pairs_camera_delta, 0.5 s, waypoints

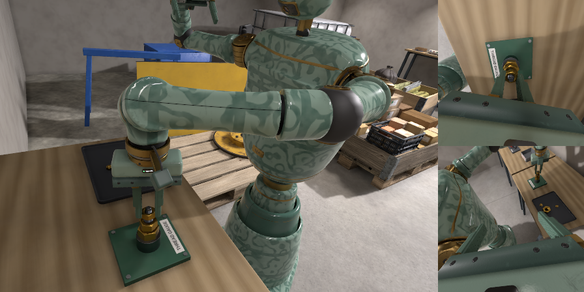R -68 -397 843, 23 93 -29, -93 12 -36, 110. L -132 119 509, -13 86 50, -97 0 -24, 23. Camera 476, 13 -86 -50

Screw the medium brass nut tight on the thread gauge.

R: position x=-1 y=+0 z=+0 | L: position x=-1 y=+0 z=-2 rotation rx=-8.6 ry=+56.2 rz=+31.8 grip=-8
